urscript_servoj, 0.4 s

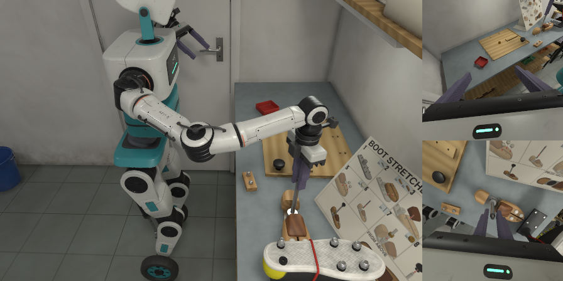R joints 81 43 -67 63 -104 101 -4, 576 -374 181, 0 0 -100, 36 -93 0, 22. L joints -40 27 108 143 -56 101 -20, 203 378 321, 74 -32 -59, -41 -91 -2, 128. Torso joints 390. Base. Camera 376 -1037 843, -8 79 -60, 100 7 -4
servoj([1.4085, 0.7530, -1.1674, 1.0929, -1.8152, 1.7687, -0.0782]) # right
rq_move(211) # right
servoj([-0.7007, 0.4777, 1.8911, 2.5040, -0.9818, 1.7699, -0.3461]) # left
rq_move(0) # left
set_torso([0.390])
set_base([0.000, 0.000, 0.0000])

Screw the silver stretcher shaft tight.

servoj([1.4320, 0.7598, -1.2124, 1.0910, -1.7827, 1.7514, -0.9306]) # right
set_base([0.000, 0.000, 0.0003])
